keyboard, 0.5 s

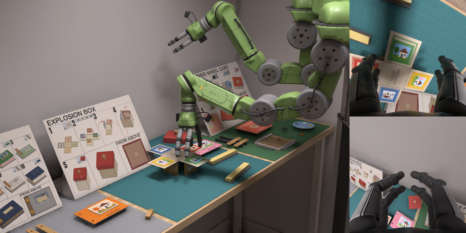R -7 392 2105, -79 57 20, 25 0 97, 12, tips 18 -14 147, 18 14 147, -18 14 147, -18 -14 147. L 44 725 1779, 1 99 -11, -37 -10 -93, 126, tips 18 74 147, 18 -74 147, -18 -75 147, -18 74 147. Base. Camera 833, 0 32 95, 100 1 0

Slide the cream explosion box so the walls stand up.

L> a24 r13 s17 k8 q23 j3
